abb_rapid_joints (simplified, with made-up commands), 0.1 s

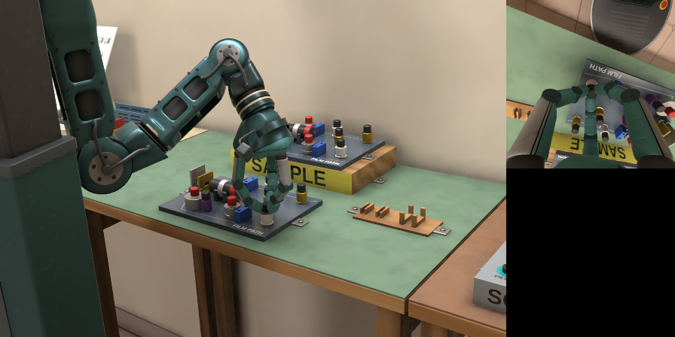R joints 40 -3 129 -40 -107 -126, 244 -226 51, 0 -1 -100, 38 92 -1, 12, tips 0 -13 152, 13 8 152, -12 7 152. Torso joints 665. Base. Camera -649 -659 480, 84 43 -35, 43 -90 -6
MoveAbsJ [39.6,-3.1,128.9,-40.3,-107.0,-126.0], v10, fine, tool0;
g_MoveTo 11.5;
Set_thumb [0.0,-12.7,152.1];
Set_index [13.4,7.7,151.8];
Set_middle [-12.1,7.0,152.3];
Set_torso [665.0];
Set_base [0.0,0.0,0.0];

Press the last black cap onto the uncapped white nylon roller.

MoveAbsJ [39.7,-3.5,127.8,-40.1,-105.9,-125.1], v50, fine, tool0;
g_MoveTo 0.0;
Set_thumb [0.0,4.3,143.1];
Set_index [-8.6,-5.3,137.8];
Set_middle [10.9,-6.0,137.3];
